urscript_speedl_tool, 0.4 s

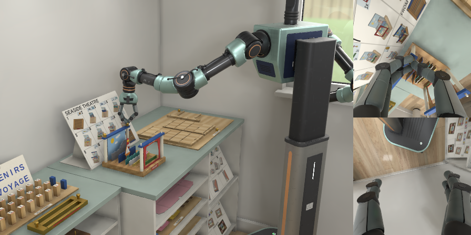R 715 889 2200, 0 100 0, -80 0 61, 126, tips 0 -75 146, 12 74 147, -12 74 147. L -239 703 2022, -7 100 -2, 100 7 3, 0, tips 0 6 143, 12 -6 145, -12 -7 145. Base. Camera 882, 0 32 95, 100 0 0

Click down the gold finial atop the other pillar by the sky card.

speedl(in_tool([-0.001, -0.002, 0.000, 0.00, 0.00, 0.00]), a=5) # right
rq_move(0) # right
set_thumb([0.000, 0.000, 0.000]) # right
set_index([0.000, 0.000, 0.000]) # right
set_middle([0.000, 0.000, 0.000]) # right
speedl(in_tool([-0.001, 0.005, 0.022, 0.01, 0.00, 0.00]), a=5) # left
rq_move(255) # left
set_thumb([0.000, 0.008, 0.005]) # left
set_index([0.000, -0.003, 0.001]) # left
set_middle([0.000, -0.005, 0.002]) # left
set_base([0.000, 0.000, 0.000])
